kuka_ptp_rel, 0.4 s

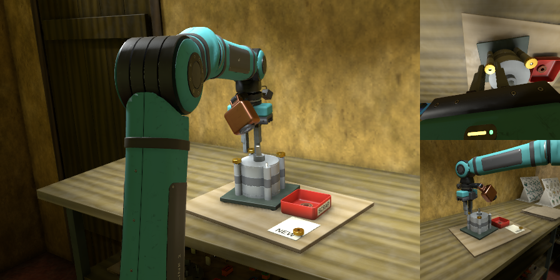R joints -14 13 88 0 80 -172, 763 180 126, -1 0 -100, 11 -99 0, 22. Camera -375 -445 509, 80 54 -26, 54 -84 -7

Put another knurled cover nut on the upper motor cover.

PTP_REL {A1 0.04, A2 -0.13, A3 0.25, A4 0.15, A5 -0.24, A6 31.12}
GRIP(0.0)
